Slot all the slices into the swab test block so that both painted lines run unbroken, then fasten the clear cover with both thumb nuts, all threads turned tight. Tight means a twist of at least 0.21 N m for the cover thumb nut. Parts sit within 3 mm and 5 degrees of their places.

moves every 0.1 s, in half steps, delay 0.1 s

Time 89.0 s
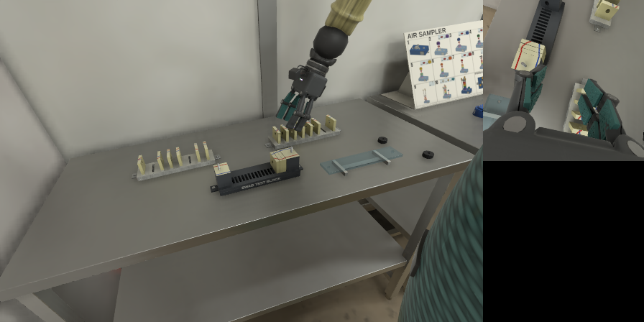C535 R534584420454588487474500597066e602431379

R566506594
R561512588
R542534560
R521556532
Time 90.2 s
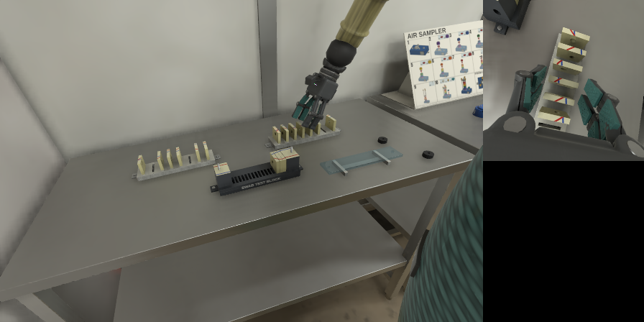C535 R548597440454588487474500597066e607442396

R498498499500500500460
R498498499500500500460
R498496499500500500490
R498478499502500501490
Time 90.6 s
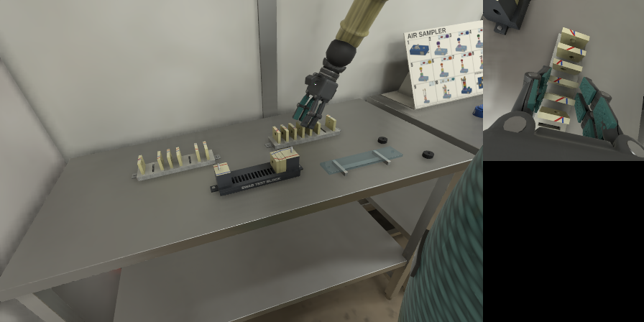C535 R548597440454588487474500597051e606442395

R500452497502500501490
R499416494500494500500
R496396492500482500500
R488416483500452500500
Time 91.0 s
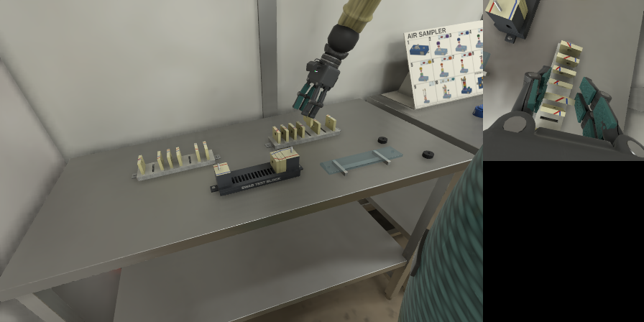C535 R548580439454588486468499595051e605433383

R482452474498422499500
R482482474498408499500
R482496474498404499500
R483500469498404499500
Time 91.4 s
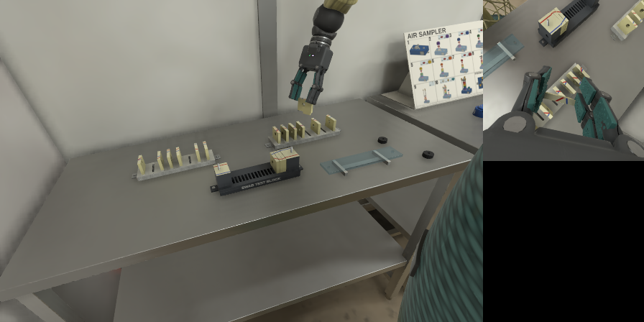C535 R544574434469588464423500564051e602433383

R482500468500404500500
R482500471500404500500
R484500472500404500500
R482500474500406500500
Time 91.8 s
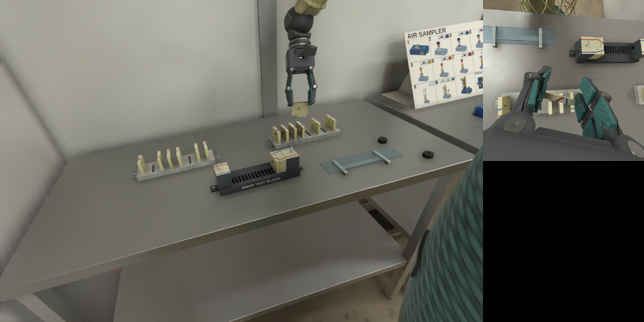C535 R540574427506588453401500486051e591438388

R482500471500406500500
R482500471500406500500
R482500474501406498500
R481498475501406498500
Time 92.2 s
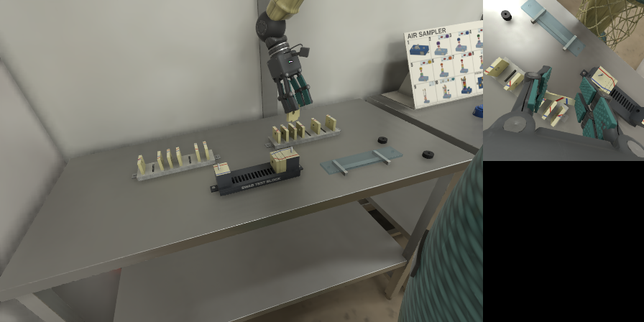C535 R537574422536588469435500424051e581438385

R481498475500406500500
R482500474500406500500e488484470
R481500475502408501500e496482469
R480498477502408501500e500478467
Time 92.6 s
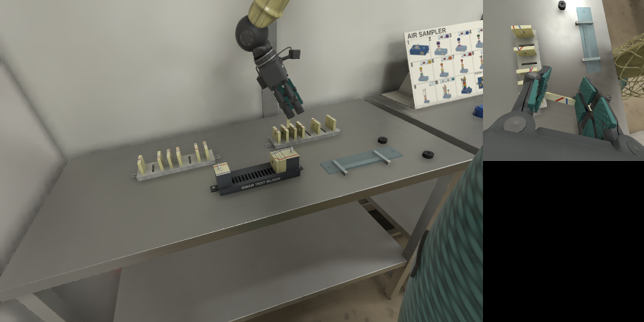C535 R532574416548588501502500400051e577434378

R480498474500406500500e507478468
R480498474500406500500e517478468
R478500476500406500500e526478472
R478498476499406502500e536480480
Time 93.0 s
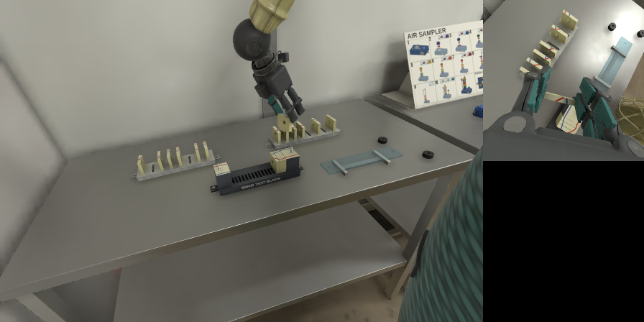C535 R528574412538588530561500421051e579431373

R477500474499408502500e545482487
R477500474500406503500e555486495
R480500474500406503500e563490503
R478498473499406502500e573496516
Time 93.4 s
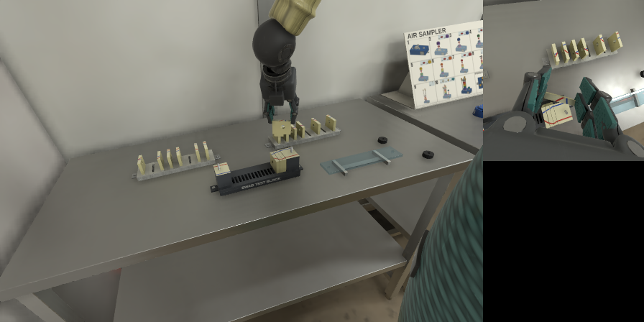C535 R522574405505588548600500491051e591426370

R478498473499406502500e582508528
R478500473499408502500e586516539
R478500473499408502500e585520543
R480500474500412500500e575520538
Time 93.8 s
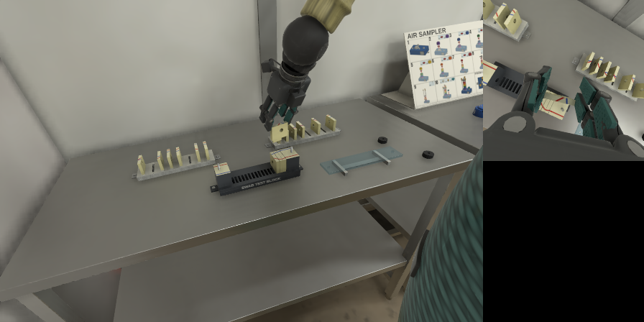C535 R518574399476588541586500552051e604428375

R480500477499416502500e554514522
R483500479497432500500e529504502
R488500486497452500500e504494488
R490500490500462500500e492490484
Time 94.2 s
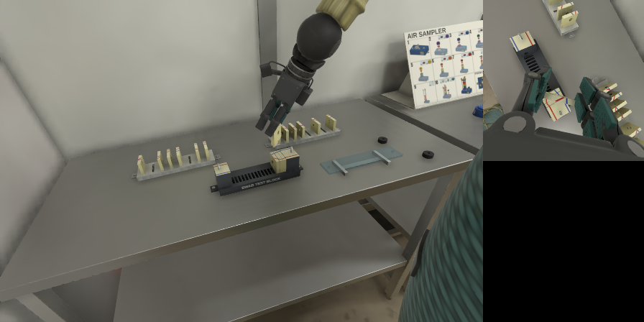C535 R514574394456588519540500592051e614430378

R490498490500464500500e520512520
R491500488500464500500e562548571
R496502492499468502500e572564584
R498502496497474500500e560560569
